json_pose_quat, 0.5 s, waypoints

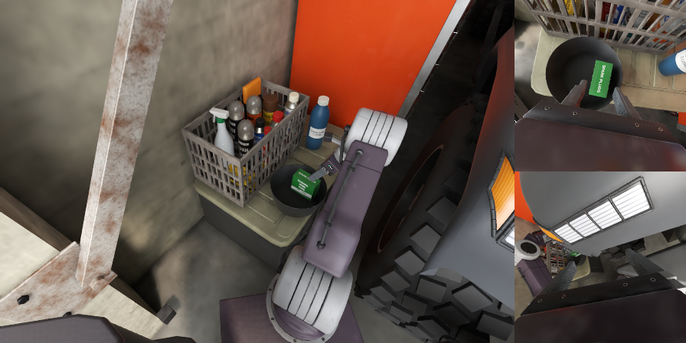R 331 39 895, 26 64 -72, 59 -70 -40, 110. L 260 634 515, -29 33 -90, 76 65 -1, 59. Camera -48 78 1216, 10 64 -76, 99 -15 0
{"right": {"position": [0.331, 0.039, 0.895], "rotation": [0.290, -0.893, -0.255, -0.231], "gripper": 0.110}, "left": {"position": [0.260, 0.634, 0.515], "rotation": [0.207, -0.408, -0.885, -0.091], "gripper": 0.059}}

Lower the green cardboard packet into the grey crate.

{"left": {"position": [0.251, 0.645, 0.446], "rotation": [0.208, -0.407, -0.884, -0.095]}}
